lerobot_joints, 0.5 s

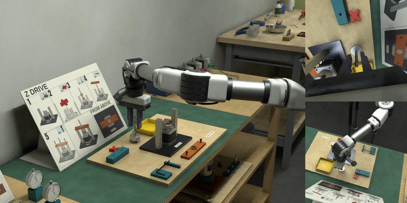R joints -35 95 98 68 82 83 -123, 877 11 86, 1 -1 -100, 100 1 1, 26. Torso joints 636. Base. Camera 24 1317 761, 48 -81 -35, -86 -51 0
{"j1.pos": -34.9, "j2.pos": 95.0, "j3.pos": 98.4, "j4.pos": 68.3, "j5.pos": 82.2, "j6.pos": 83.4, "j7.pos": -123.3, "grip.pos": 24, "t1.pos": 635.9, "forward.pos": 0.0, "left.pos": 0.0, "turn_left.pos": 0.0}

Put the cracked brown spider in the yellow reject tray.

{"j1.pos": -35.3, "j2.pos": 99.0, "j3.pos": 94.5, "j4.pos": 68.3, "j5.pos": 79.9, "j6.pos": 88.6, "j7.pos": -123.3, "grip.pos": 24, "t1.pos": 635.6, "forward.pos": -0.1, "left.pos": 0.0, "turn_left.pos": 0.0}
